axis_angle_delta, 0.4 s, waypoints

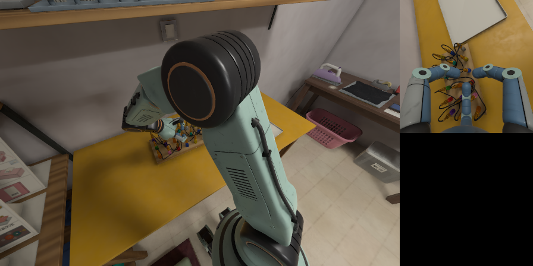R 442 -2 222, 7 -65 -75, -52 62 -59, 26, tips 0 -21 133, 18 11 133, -18 11 133. Base. Head -34 49. Camera 38 166 713, 55 -37 -75, -56 -83 0

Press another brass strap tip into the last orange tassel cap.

position: -1.0 -2.7 0.4; rotation: 0.54 -0.24 -0.81 36.0; gripper: 2.6; thumb: 0.0 0.0 0.0; index: 0.1 0.0 -0.1; middle: 0.0 0.0 0.0
base: 0.0 0.0 0.0
head: 0.1 0.0
